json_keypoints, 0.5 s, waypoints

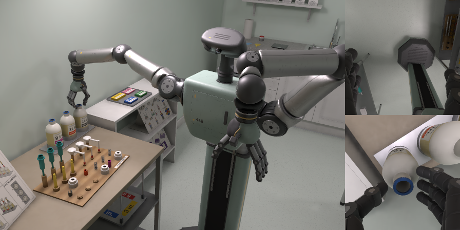R 93 -875 175, 6 -1 -100, 96 -26 6, 44, tips 0 -32 145, 23 29 146, 0 30 147, -23 29 146. L 425 233 420, 0 0 -100, 0 -100 0, 126, tips 0 76 145, 23 -74 147, 0 -74 147, -23 -74 147. Base. Camera 1174 481 940, -75 -49 -44, -56 82 5
{"right": {"points": [86.6, -874.0, 294.5, 62.5, -867.0, 172.9, 124.3, -883.5, 176.5], "thumb": [0.0, -31.6, 144.6], "index": [23.0, 28.9, 146.3], "middle": [0.0, 30.0, 147.0], "ring": [-23.0, 28.9, 146.3]}, "left": {"points": [425.2, 233.2, 540.3, 425.0, 160.2, 420.3, 424.8, 306.3, 420.4], "thumb": [0.0, 75.7, 144.9], "index": [23.0, -74.0, 146.6], "middle": [0.0, -74.0, 146.6], "ring": [-23.0, -74.0, 146.5]}, "base": [0.0, 0.0, 0.000]}

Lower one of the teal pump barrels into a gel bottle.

{"right": {"points": [104.4, -863.8, 319.2, 79.4, -856.9, 198.0, 139.0, -872.8, 200.6], "thumb": [0.0, -29.7, 144.7], "index": [23.0, 27.6, 146.3], "middle": [0.0, 28.2, 146.4], "ring": [-23.0, 27.6, 146.3]}, "left": {"points": [425.1, 233.2, 540.3, 425.0, 160.1, 420.4, 424.9, 306.2, 420.3]}, "base": [0.0, 0.1, 0.000]}
